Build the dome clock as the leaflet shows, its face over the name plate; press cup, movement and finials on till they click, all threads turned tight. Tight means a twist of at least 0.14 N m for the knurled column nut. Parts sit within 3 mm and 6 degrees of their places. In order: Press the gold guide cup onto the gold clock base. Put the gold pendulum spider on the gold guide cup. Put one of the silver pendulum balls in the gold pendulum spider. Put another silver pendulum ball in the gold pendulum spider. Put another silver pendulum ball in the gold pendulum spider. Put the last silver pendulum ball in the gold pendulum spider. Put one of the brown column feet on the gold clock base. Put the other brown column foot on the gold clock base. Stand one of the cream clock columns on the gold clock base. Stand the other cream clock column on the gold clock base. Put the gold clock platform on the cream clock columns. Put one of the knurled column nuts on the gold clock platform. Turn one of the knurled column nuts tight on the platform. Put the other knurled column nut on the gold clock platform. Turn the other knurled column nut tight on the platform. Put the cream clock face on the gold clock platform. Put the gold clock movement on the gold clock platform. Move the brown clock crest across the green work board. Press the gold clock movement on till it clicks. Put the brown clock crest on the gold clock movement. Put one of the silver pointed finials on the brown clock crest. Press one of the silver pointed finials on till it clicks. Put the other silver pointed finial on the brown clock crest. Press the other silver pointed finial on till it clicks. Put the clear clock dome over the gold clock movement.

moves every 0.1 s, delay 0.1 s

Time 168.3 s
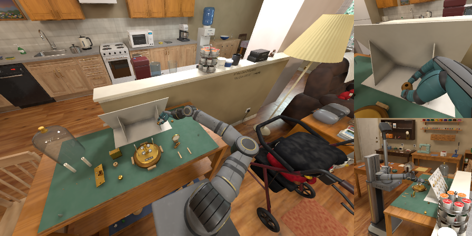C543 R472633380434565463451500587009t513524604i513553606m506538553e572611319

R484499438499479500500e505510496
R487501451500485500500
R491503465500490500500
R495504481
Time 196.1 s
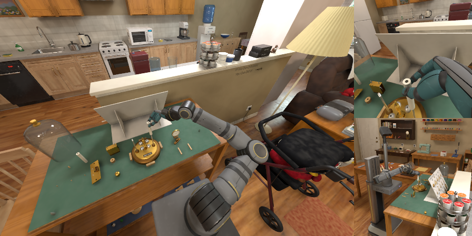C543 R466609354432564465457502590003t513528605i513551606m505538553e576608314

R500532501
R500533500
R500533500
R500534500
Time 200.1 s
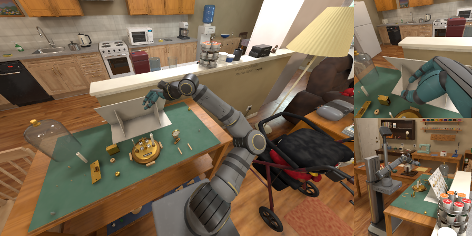C543 R466579354431564466458502590011t513523605i513556605m505536562e569594317

hold
hold
R500500500501500499500
R500501501504498496500
R500503501508497493500
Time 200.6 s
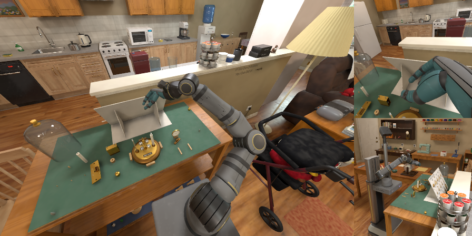C543 R466579354431564466458502591011t513523605i513556605m505536562e569594317

R501504501512494489500
R501505501516492485500e493483497
R502506502520489480500e490478496
R503508503524486475500e487472494
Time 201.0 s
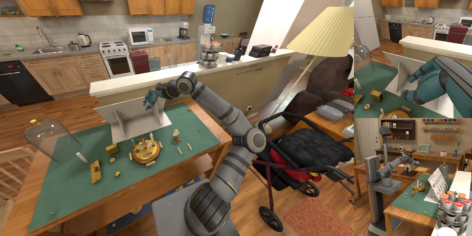C543 R466581355442576471452496588011t513523605i513556605m505536562e567591317

R506510504527483469500e484469493
R508511505529479464500e481465491
R512513505529476457500e476461488
R518514506528474450500e470458485
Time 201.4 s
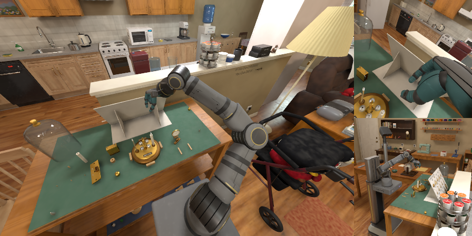C543 R469584357474596489434491575011t513523605i513556605m505536562e563582315

R525515506524472442500e464455481
R534512506519473435500e458454477
R541507505511477431500e452455473
R547499503504483431500e448458468
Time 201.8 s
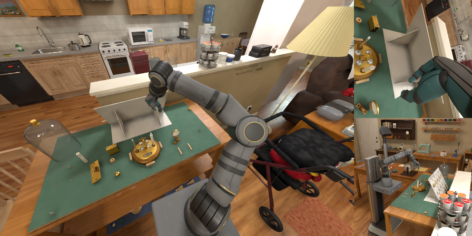C543 R479589359534593515418521553011t513523605i513556605m505536562e553569310

R549492500498493437500e446463464
R546489498494502450500e448469463
R539493498494511467500e455477465
R531502501495516483500e463484470
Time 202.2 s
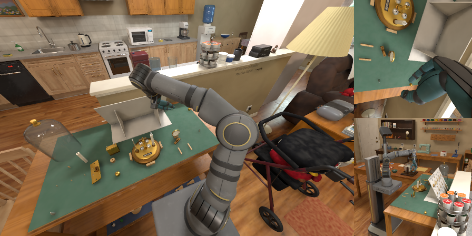C543 R495586360582554519444569546011t513523605i513556605m505536562e538557300

R525509504498520497500e471489475
R521513506501521506500e478492478
R519512507504521512500e483493478
R519509508506521516500e487494478
